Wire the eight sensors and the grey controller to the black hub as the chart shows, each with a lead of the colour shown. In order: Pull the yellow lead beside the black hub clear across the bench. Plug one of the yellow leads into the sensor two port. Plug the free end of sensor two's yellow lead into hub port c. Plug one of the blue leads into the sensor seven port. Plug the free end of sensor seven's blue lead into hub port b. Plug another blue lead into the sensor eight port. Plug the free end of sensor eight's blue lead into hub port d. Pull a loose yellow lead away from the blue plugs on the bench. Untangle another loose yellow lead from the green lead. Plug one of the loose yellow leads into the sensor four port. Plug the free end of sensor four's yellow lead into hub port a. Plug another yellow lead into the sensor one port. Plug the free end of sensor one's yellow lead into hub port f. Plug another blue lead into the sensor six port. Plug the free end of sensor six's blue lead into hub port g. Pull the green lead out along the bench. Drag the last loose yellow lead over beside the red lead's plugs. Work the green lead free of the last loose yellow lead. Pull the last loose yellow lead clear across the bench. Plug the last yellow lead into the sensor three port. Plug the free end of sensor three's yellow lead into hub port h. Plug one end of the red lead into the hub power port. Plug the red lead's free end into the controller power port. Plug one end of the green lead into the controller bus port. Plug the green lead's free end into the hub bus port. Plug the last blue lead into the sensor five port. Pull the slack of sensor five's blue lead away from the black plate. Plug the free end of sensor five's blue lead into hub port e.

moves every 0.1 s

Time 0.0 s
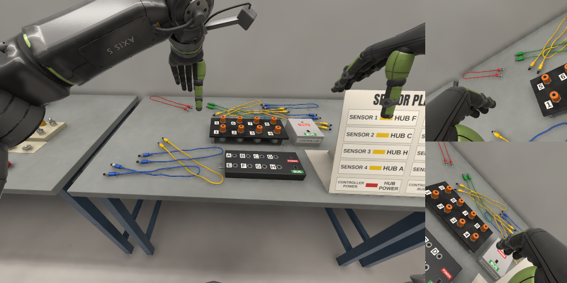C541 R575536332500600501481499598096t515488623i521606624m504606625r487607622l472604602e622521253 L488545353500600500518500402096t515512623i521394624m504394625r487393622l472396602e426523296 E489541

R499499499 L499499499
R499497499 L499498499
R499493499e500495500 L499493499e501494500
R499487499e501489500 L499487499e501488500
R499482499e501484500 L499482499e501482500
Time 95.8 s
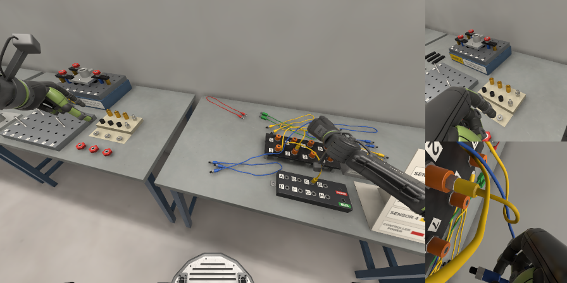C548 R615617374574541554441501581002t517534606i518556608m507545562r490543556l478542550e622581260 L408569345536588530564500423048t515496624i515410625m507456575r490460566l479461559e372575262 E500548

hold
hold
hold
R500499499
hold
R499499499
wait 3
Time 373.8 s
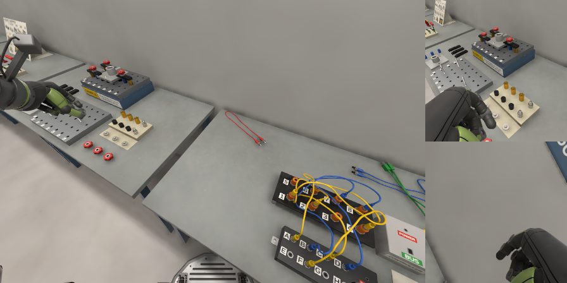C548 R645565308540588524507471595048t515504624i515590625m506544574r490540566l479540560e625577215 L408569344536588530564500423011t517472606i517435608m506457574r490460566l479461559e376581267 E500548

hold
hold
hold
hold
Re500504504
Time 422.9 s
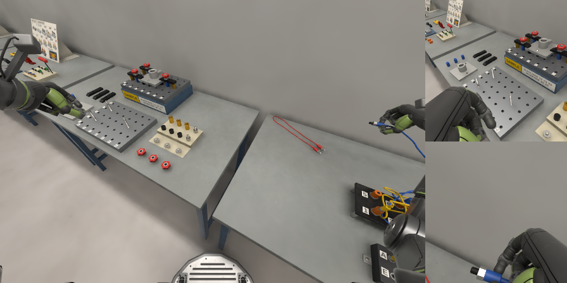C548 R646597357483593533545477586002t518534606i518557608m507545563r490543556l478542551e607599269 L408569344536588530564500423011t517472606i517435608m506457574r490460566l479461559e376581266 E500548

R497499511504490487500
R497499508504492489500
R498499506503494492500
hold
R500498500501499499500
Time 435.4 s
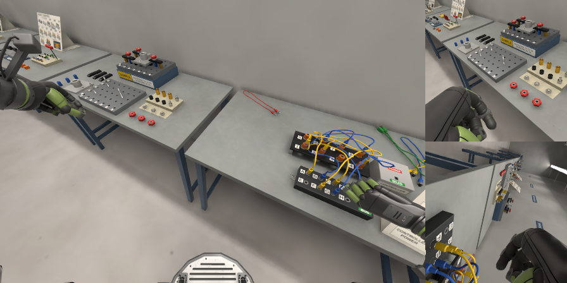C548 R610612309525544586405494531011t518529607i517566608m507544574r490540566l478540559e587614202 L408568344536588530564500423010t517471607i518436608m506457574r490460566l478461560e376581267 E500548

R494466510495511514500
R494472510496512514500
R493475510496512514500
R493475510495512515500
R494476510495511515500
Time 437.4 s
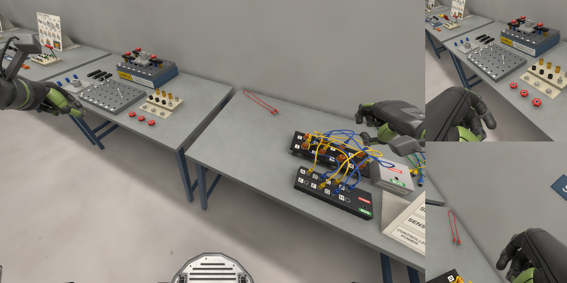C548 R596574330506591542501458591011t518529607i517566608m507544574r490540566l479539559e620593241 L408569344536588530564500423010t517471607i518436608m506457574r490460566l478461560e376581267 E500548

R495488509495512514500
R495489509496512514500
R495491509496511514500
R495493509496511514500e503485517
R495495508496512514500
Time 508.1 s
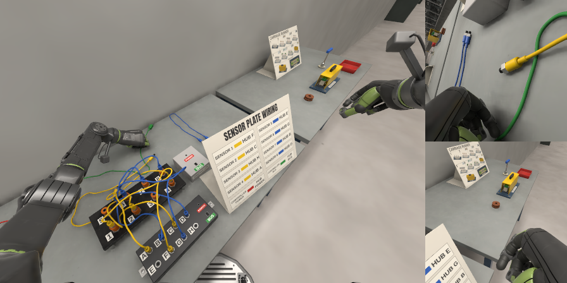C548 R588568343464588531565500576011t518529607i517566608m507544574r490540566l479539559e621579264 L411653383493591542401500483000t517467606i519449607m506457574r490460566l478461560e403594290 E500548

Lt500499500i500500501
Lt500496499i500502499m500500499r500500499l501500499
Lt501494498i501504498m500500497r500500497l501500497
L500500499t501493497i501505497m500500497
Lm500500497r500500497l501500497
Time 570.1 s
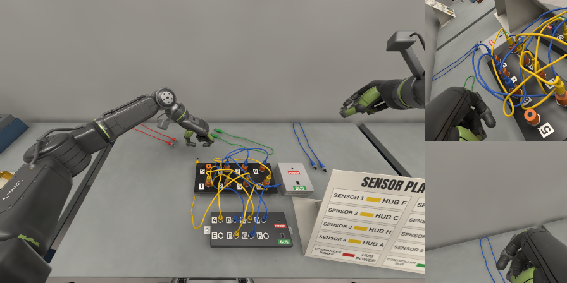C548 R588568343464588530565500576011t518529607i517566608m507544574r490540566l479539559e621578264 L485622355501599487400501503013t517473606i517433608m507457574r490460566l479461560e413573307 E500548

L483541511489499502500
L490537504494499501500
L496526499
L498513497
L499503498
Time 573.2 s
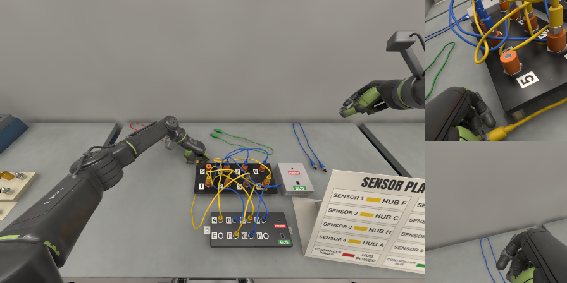C548 R588568343464588531565500576011t518529607i517566608m507544574r490540566l479539559e621578264 L481654357501597476400500497013t517473606i517433608m506457574r490460566l479461560e426587306 E500548

Lt500499500i500501500
Lt500495500i500505500
hold
Li500505500
Li501505500
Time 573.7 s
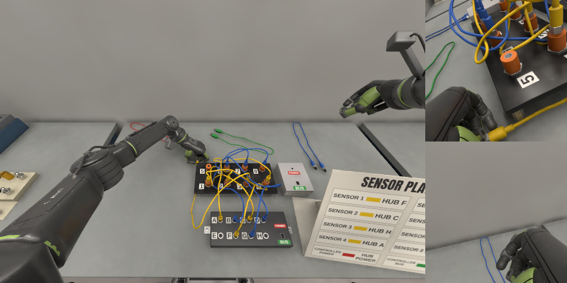C548 R588568343464588530565500576011t518529607i517566608m507544574r490540566l479539559e621578264 L481654357501597476400500497006t517468606i518438608m506457574r490460566l479461560e426587306 E500548

Lt501499501i501505500
Lt501498500i501506499
Lt500497500i500501499
Lt500500499i500502499m500499500
L499500498t500498498i500504498m501500498r500500499l500500499
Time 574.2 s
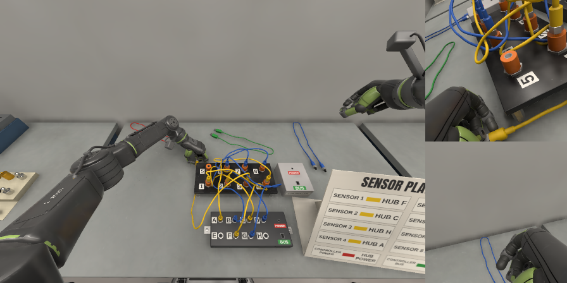C548 R588568343464588531565500576011t518529607i517566608m507544574r490540566l479539559e621578264 L481654357501597476400500497003t518467606i518441608m506457574r490460566l479461560e426587306 E500548

Lt500496497i501507497m501500497r500500497l500500497
Lt500495498m500500497
Lt500494498i501507497m500500497r500500497l501500497
L499500499m500500497r500500497l501499498
Lm500500497l501499498
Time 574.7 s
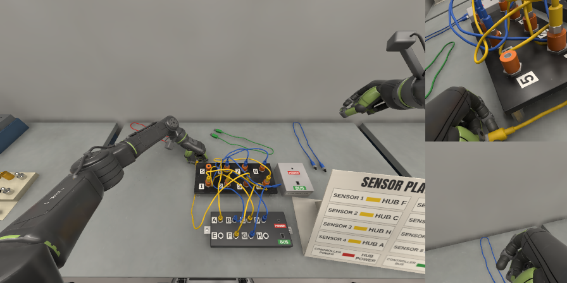C548 R588568343464588531565500576011t518529607i517566608m507544574r490540566l479539559e621578264 L481654357501597476400500497002t517466606i518443608m507457569r490460561l479460555e426587306 E500548

Lt501495498m500500497r500500497l500500498
hold
Lm500500497r500499497l500500498
hold
hold
L498493498t500493497i501507497m500499498r499499499l500499499
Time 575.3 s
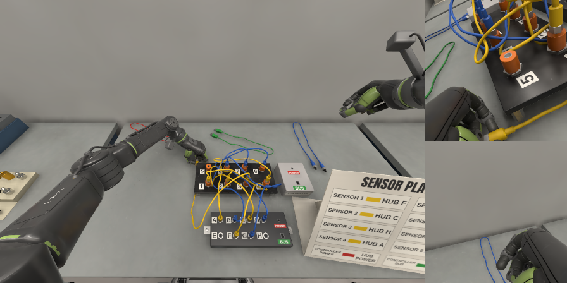C548 R588568343464588531565500576011t518529607i517566608m507544574r490540566l479539559e621578264 L481654357501597476400500497002t518466606i518443608m506457565r490459557l479460553e426587306 E500548

L495486498500499500500t501490495i502510495
L484485496500495500500i502511494m500499499r500499499l500499499
L473490493500492500500t501489495i502512494r500499499l500499499
L466494491500490500500
L466496492499489500500
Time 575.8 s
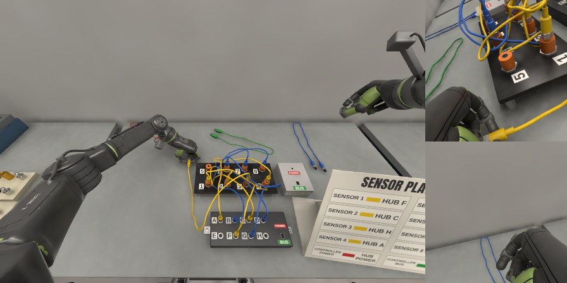C548 R588568343464588531565500576011t518529607i517566608m507544574r490540566l479539559e621578264 L471649354503597477401500487002t517466606i518443608m506455563r490458556l478458551e411586301 E500548

L466498492499489500500
L467501492500490500500e470497482
L468505492500490500500
L472508492499491499500
L483510495500495499500
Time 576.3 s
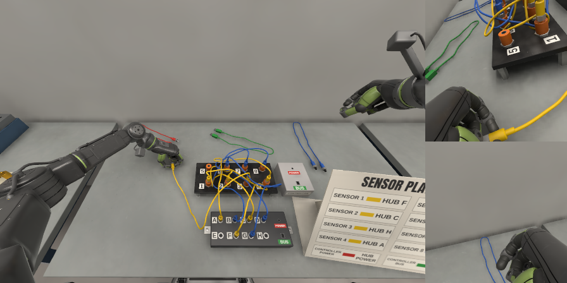C548 R588568343464588531565500576011t518529607i517566608m507544574r490540566l479539559e621578264 L454650351508597476405499468002t517466606i518443608m506455563r490458556l478458551e396586291 E500548

L494509498
L500505499
hold
L500499499500500501500
hold
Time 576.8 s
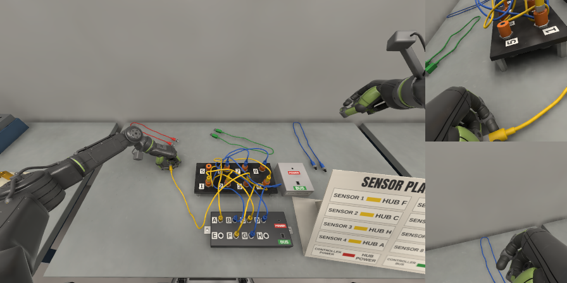C548 R588568343464588530565500576011t518529607i517566608m507544574r490540566l479539559e621578264 L453653350508597477406499467002t517466606i518443608m506455563r490458556l478458551e396587290 E500548

hold
L499498499500500499500t501492496i502509495
Lt500497499i500503499
Lt500501500i500499500
L500499500501499500500t500504501i499497500
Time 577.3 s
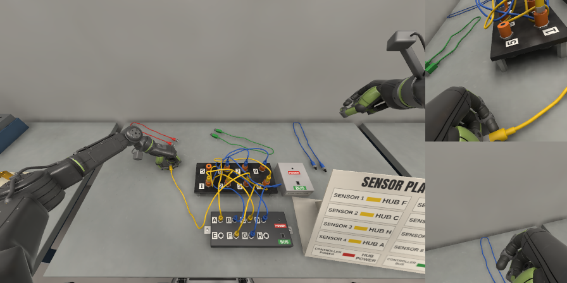C548 R588568343464588530565500576011t518529607i517566608m507544574r490540566l479539559e621578264 L453653351508597477406500467003t517467607i518442609m506455563r490458556l478458551e396587290 E500548

Lt500505500i500496499
L500499499500500500500t500509501i499490499m500501505r500500503l501502502
Lt500504499i499492499m500500506r500501504l500501503
Li499496499m500500506r500502507l500502506
Lm500500506r500500504l500500504
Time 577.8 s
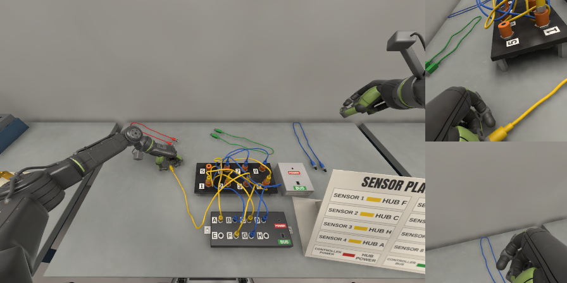C548 R588568343464588530565500576011t518529607i517566608m507544574r490540566l479539559e621578264 L453653351508597477406500466015t517474606i517432608m506456569r490459561l478460555e396587290 E500548

Lt500499500m500501505r500500503l500500502
Lr500500502l501500502
L500499499l500500502
Lr500500502
Lr500500501l500500501
Lr500501501
Lr500501501
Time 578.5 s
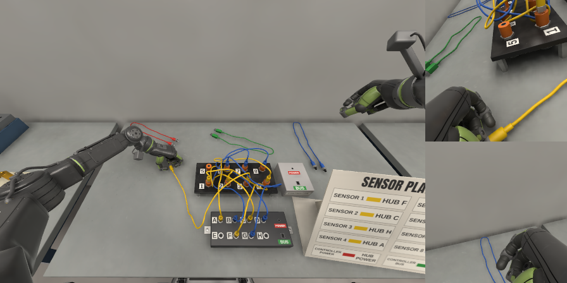C548 R588568343464588531565500576011t518529607i517566608m507544574r490540566l479539559e621578264 L453653351508597477406500466013t517473606i517433607m506457574r490459565l478460559e396587290 E500548

L500493499501501500500l501501501
L500483499501504501500
L500480499502508502500
L500486498504513503500
L501493497505517503500
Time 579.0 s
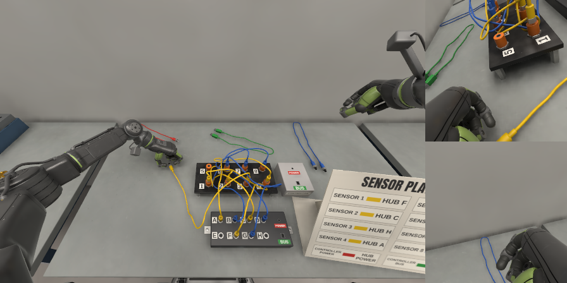C548 R588568343464588531565500576011t518529607i517566608m507544574r490540566l479539559e621578264 L453647351503598480403498477013t517473606i517433607m506457574r490460566l479461560e396584292 E500548

L502496497505518503500
L501498497505517504500
L500498497505517504500e507493509
L501497497505518504500
L501497496505517504500
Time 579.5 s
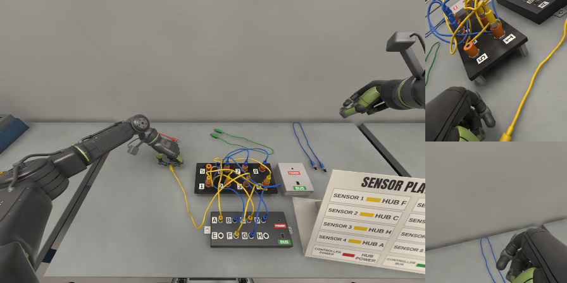C548 R588568343464588531565500576011t518529607i517566608m507544574r490540566l479539559e621579264 L454646350491599491401492510013t517473606i517433607m506457574r490460566l479461560e399582296 E500548

L501498496504517504500
L501498497504517504500
L501497497505518504500
L500497496504518504500
L500498496504517504500
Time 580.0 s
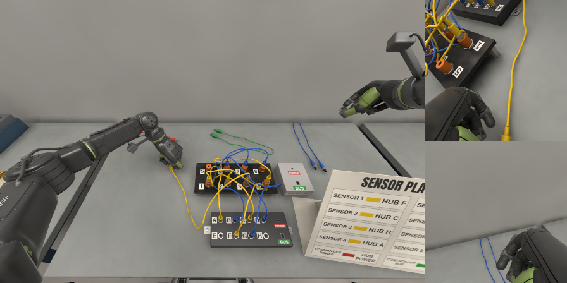C548 R588568343464588530565500576011t518529607i517566608m507544574r490540566l479539559e621579264 L454645349482598504411482541013t517473606i517433607m506457574r490460566l479461560e402580299 E500548

L501498497503517503500
L500498497503518504500
L500498497503518504500
L500497497503518504500
L500497497503517504500
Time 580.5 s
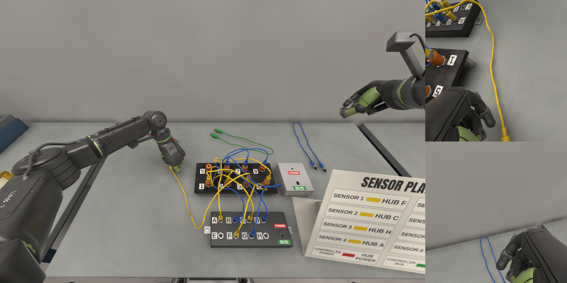C548 R588568343464588530565500576011t518529607i517566608m507544574r490540566l479539559e621579264 L454644348479596517431473567013t517473606i517433607m506457574r490460566l479461560e405579301 E500548

L500498496503517504500e505493506
L500498496502518504500
L499498497502518504500
L500498497503518504500
L500498497502517504500
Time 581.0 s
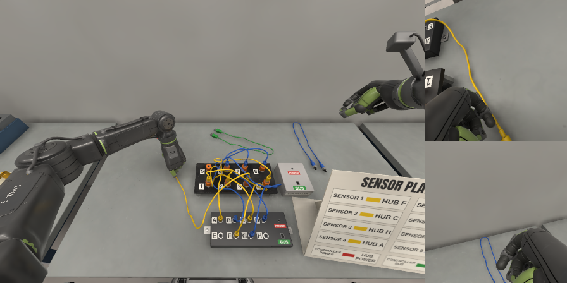C548 R588568343464588531565500576011t518529607i517566608m507544574r490540566l479539559e621579264 L454644347479593530460464584013t517473606i517433607m506457574r490460566l479461560e407576303 E500548

L499498497501517504500
L499498497501518505500
L500498497501518505500
L500497497501517505500
L499498497500517506500
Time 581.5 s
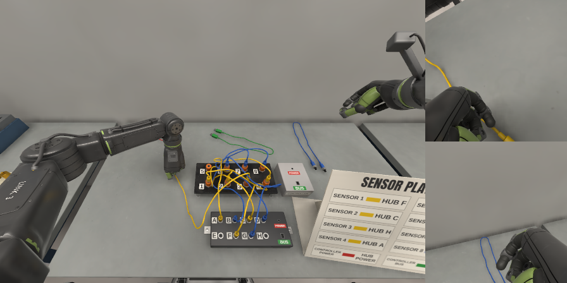C548 R588568343464588530565500576011t518529607i517566608m507544574r490540566l479539559e621579264 L455643346482591538493460591013t517473606i517433607m506457574r490460566l479461560e410574305 E500548

L499498497500517506500
L499498498500517506500
L500497497500518506500
L500498497500518506500
L499498497499517506500e506493505
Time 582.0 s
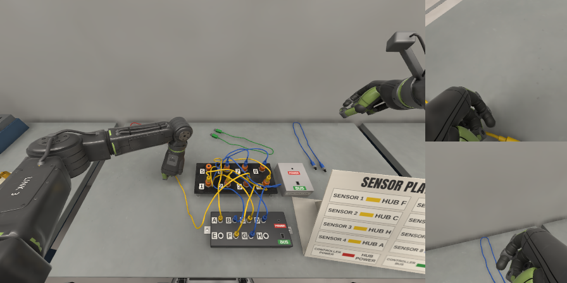C548 R588568343464588530565500576011t518529607i517566608m507544574r490540566l479539559e621579264 L455642346486589544528461588013t517473606i517433607m506457574r490460566l479461560e413573307 E500548

L499498498499517506500
L499497498499517507500
L500497497498516507500
L500498497498516508500
L500498498498516509500
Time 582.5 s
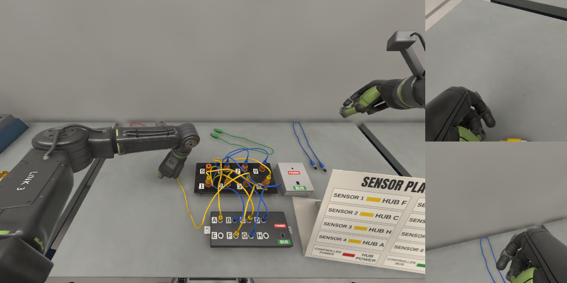C548 R588568343464588530565500576011t518529607i517566608m507544574r490540566l479539559e621578264 L455641345488588545559470575013t517473606i517433607m506457574r490460566l479461560e416569309 E500548

L500497498497516509500e512492506
L500497498497515509500e513486507
L500498498497515509500e516484508
L499498498497516509500e515483507
L499498498498512507500
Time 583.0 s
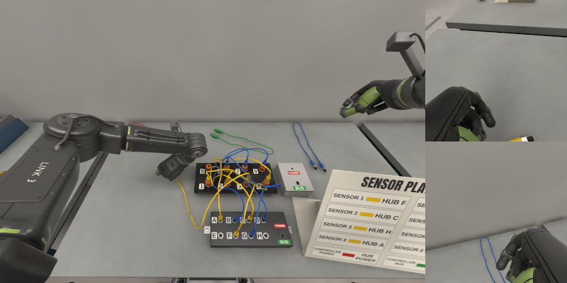C548 R588568343464588530565500576011t518529607i517566608m507544574r490540566l479539559e621579264 L455641344486589544583486554013t517473606i517433607m506457574r490460566l479461560e423563313 E500548

hold
hold
L499499499500500500500
hold
L500498499499504502500
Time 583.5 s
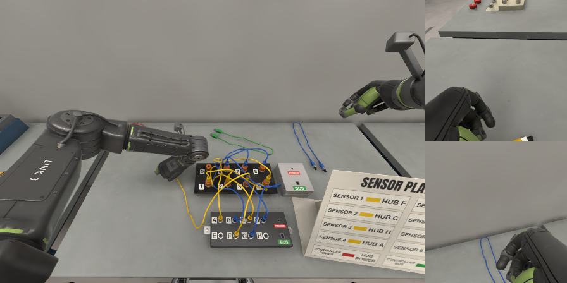C548 R588568343464588531565500576011t518529607i517566608m507544574r490540566l479539559e621579264 L455641344485588544586490550013t517473606i517433607m506457574r490460566l479461560e424562313 E500548

L500498498498510505500
L500498498498513507500
L499498498499511506500
L499498499499507504500
L499499499
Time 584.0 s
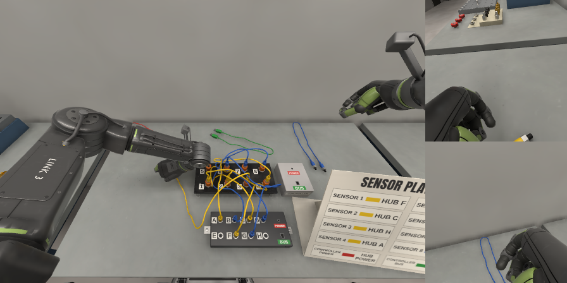C548 R588568343464588531565500576011t518529607i517566608m507544574r490540566l479539559e621579264 L455640344485588544594500534013t517473606i517433607m506457574r490460566l479461560e426561314 E500548

hold
hold
L499504502500496500500
L499510506500491500500
L498516509500488500500
L497518510501488500500
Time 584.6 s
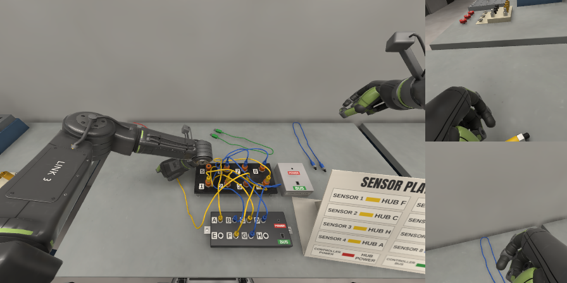C548 R588568343464588531565500576011t518529607i517566608m507544574r490540566l479539559e621579264 L455645346479588542590500544013t517473606i517433607m506457574r490460566l479461560e430565314 E500548

L497515508501492500500
L497510505500496500500
L498505502
hold
hold
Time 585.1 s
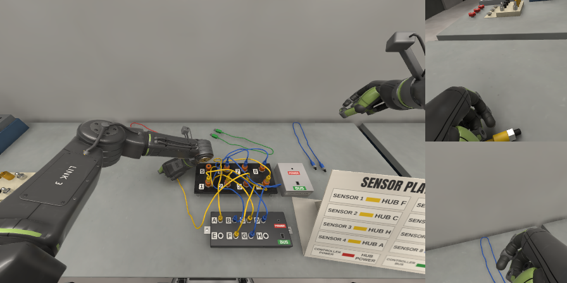C548 R588568343464588531565500576011t518529607i517566608m507544574r490540566l479539559e621579264 L454650349476588540586500551013t517473606i517433607m506457574r490460566l479461560e433569313 E500548

hold
L499501499
L499503499
L499504499501501499500
L499504499
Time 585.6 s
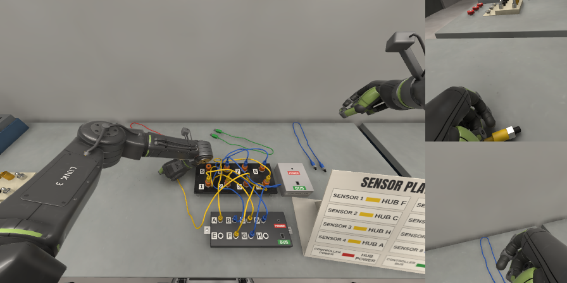C548 R588568343464588530565500576011t518529607i517566608m507544574r490540566l479539559e621579264 L454651349477588541586499551013t517473606i517433607m506457574r490460566l479461560e433570313 E500548

L499505499500500500500
L500505499
L500504500
L499504500
L499505499
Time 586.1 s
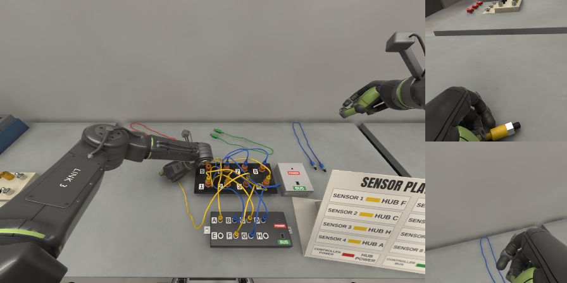C548 R588568343464588531565500576011t518529607i517566608m507544574r490540566l479539559e621579264 L454654349476588541586500551013t518473606i517433607m506457574r490460566l479461560e434572313 E500548

L499499499
Li500500501
hold
hold
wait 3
Lt500495500i500505500
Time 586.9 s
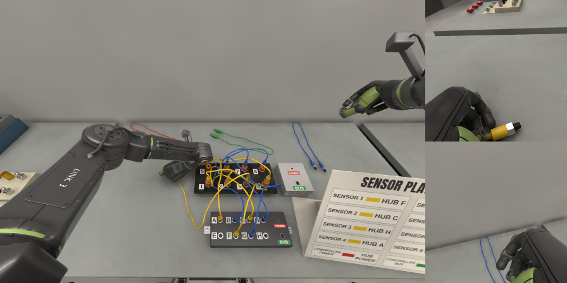C548 R588568343464588531565500576011t518529607i517566608m507544574r490540566l479539559e621579264 L454654349476588541586500551013t517473606i517433608m506457574r490460566l479461560e434572313 E500548

hold
L499500498i501505500
Li501505500
L499500499t500499500i501505500
Lt500498500i501505500
